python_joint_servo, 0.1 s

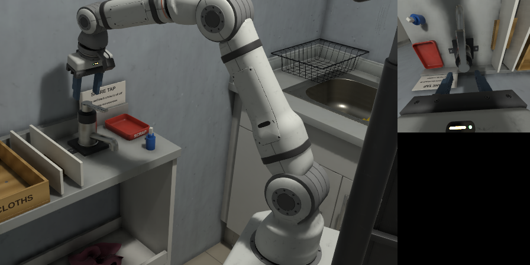R joints 9 28 81 -4 58 14, 686 -109 169, 22 -9 -97, 36 93 -1, 52. Torso joints 414. Camera -69 909 724, 33 -82 -47, -91 -41 7
arm.servo_j([0.153, 0.489, 1.410, -0.067, 1.012, 0.238])
arm.gripper.move(0.052)
torso.move(0.414)

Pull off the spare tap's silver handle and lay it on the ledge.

arm.servo_j([0.153, 0.487, 1.400, -0.067, 1.023, 0.237])
torso.move(0.390)
